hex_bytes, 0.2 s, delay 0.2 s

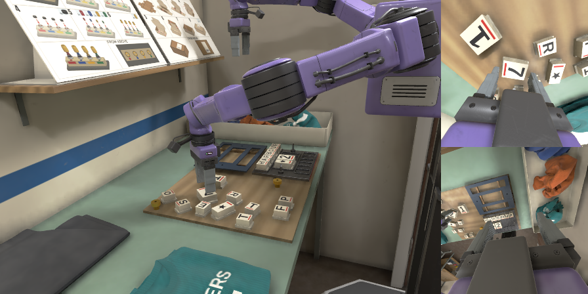R 78 52 1259, 0 100 0, 44 0 90, 94. L -64 389 799, 0 100 0, 39 0 -92, 64. Base. Camera 452, -2 33 94, 100 5 0

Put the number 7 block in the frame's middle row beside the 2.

8008008008008008000008078068BA80080080051A800800800
